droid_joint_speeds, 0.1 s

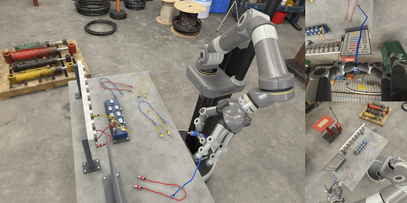R joints -82 35 -26 66 -51 88 -33, 486 532 1424, 61 -18 -77, 29 96 0, 7, tips 0 -17 158, 30 97 176, 0 14 161, -30 94 177. Torso joints 969. Base. Camera 835 868 1989, -32 -65 -69, -93 37 8

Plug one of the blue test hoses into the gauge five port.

[0.00, -0.31, 0.00, 0.59, 0.01, -0.40, 0.25, 1.00, 0.000, 0.000, 0.000, 0.000, 0.000, 0.000, 0.000, 0.000, 0.000, 0.000, 0.000, 0.000, 0.000, 0.000, 0.000, 0.00]
